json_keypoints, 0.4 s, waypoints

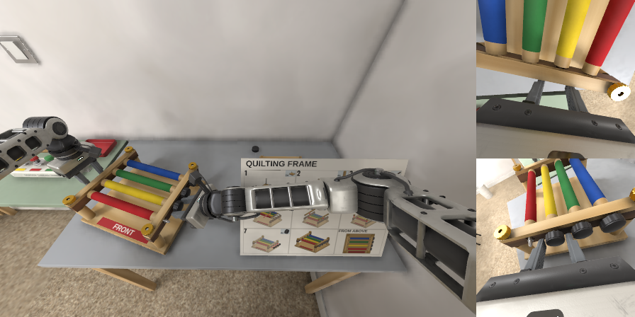R 374 173 98, 23 79 -57, 95 -32 -5, 40. L 482 493 104, 0 0 -100, -95 31 0, 40. Base. Head 0 45. Camera 121 0 563, 71 0 -71, 0 -100 0
{"right": {"points": [346.1, 77.9, 166.4, 346.0, 182.1, 99.8, 402.5, 163.0, 96.8]}, "left": {"points": [481.5, 493.2, 223.8, 453.2, 502.4, 103.7, 510.3, 483.7, 103.8]}, "base": [0.0, 0.0, 0.000], "head": [-0.002, 0.786]}

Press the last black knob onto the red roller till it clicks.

{"right": {"points": [328.3, 54.0, 198.4, 328.3, 158.2, 131.9, 384.8, 139.2, 128.8]}, "left": {"points": [498.0, 497.7, 229.2, 469.6, 507.0, 109.1, 526.8, 488.2, 109.2]}, "base": [0.0, 0.1, 0.000]}
